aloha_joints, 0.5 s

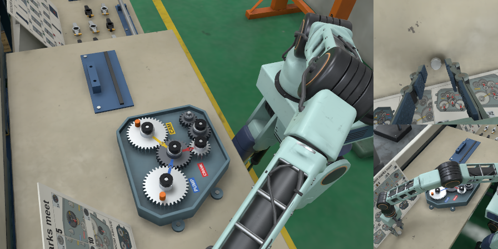R joints -54 62 -23 62 23 61 34, 499 439 44, 0 -1 -100, 4 100 -1, 41. Torso joints 406. Base. Camera 605 551 828, -27 -60 -75, -94 34 7
[-0.951, 1.086, -0.397, 1.075, 0.397, 1.058, 0.589, 0.29, 0.406, 0.000, 0.000, 0.000]

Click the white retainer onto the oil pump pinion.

[-0.946, 1.119, -0.387, 1.071, 0.402, 1.027, 0.588, 0.29, 0.406, 0.000, 0.000, 0.000]
